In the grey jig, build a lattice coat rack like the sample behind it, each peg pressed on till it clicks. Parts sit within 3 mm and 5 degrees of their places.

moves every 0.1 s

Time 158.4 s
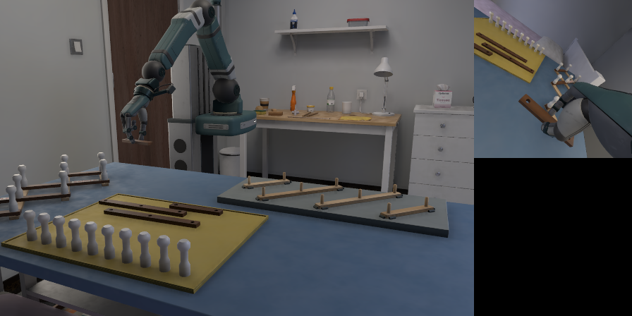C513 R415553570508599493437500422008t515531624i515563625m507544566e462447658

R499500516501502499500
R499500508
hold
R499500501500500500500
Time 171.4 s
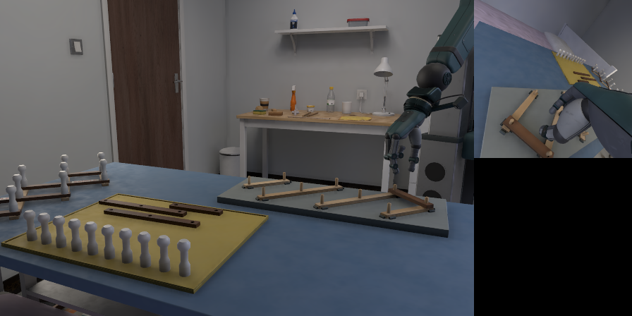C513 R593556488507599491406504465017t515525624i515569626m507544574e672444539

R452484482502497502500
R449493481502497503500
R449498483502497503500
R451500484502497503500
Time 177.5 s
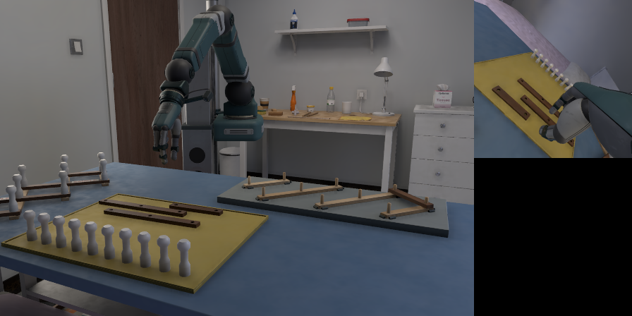C513 R452553502504600498465500406017t515525624i515569626m507544574e480460606

hold
hold
hold
hold
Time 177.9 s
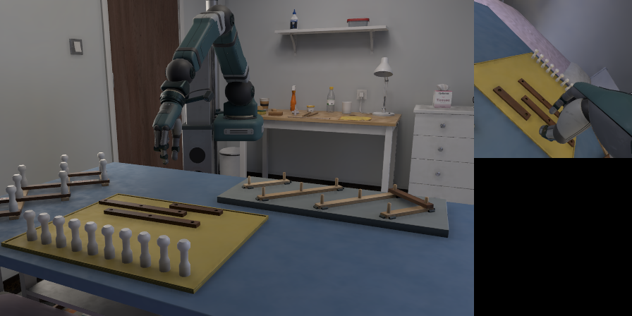C513 R453553502504600498465500406017t515525624i515569626m507544574e480460606

hold
R492500494500501500500 B500500500
R482501486500502500500
R473505480500503500500
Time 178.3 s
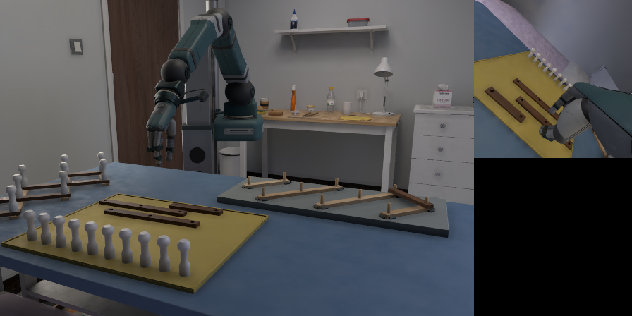C513 R448553498504600499464500407017t515525624i515569626m507544574e479462604

R469509477500503500500
R469518479499503500500
R473527482499503500500
R484530490
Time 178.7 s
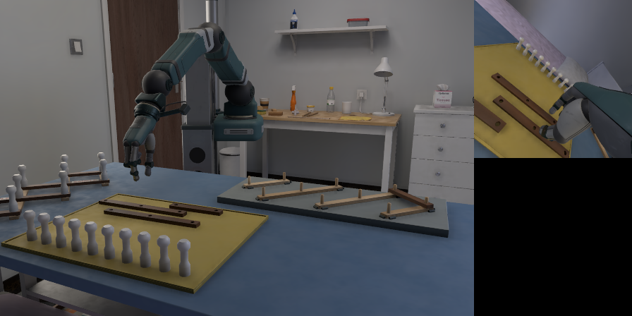C513 R436562490504600499459500409017t515525624i515569626m507544574e473474596

R493528496
R498521500
R500514501
R500507500
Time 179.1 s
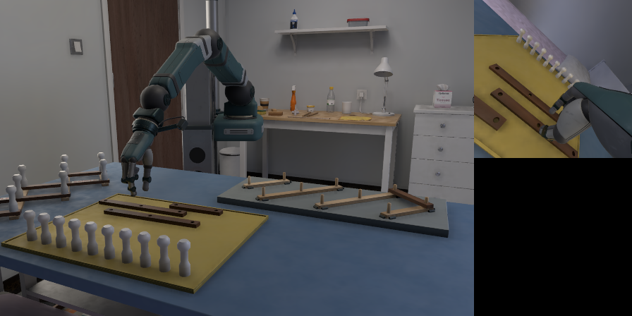C513 R435570490503600498459500409017t515525624i515569626m507544574e471480593

R500502500500500500500
hold
hold
R500505500
R500511500
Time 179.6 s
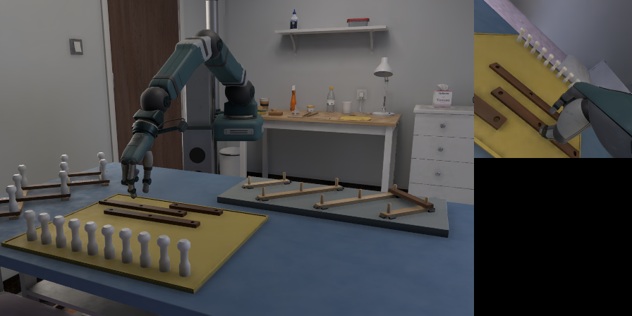C513 R435571490503600498459500409017t515525624i515569626m507544574e471480593

R500515500
R500516500
R500514500
R500511500t500505500i500493500
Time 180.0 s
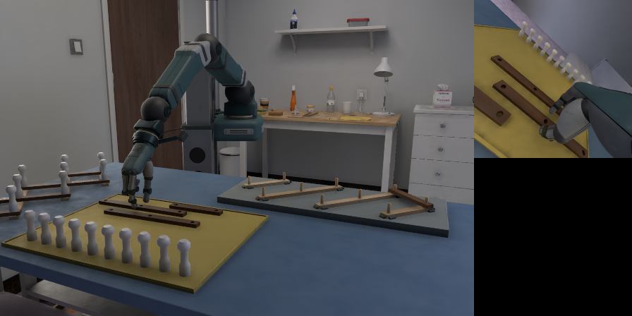C513 R435578489503600498459500409017t515525624i515569626m507544574e470483591

R500508500
R500505500t500505500i501493500
R500503500t500505500i501495500
Rt499500500i500498500
Rt500503499i501494498m500500499
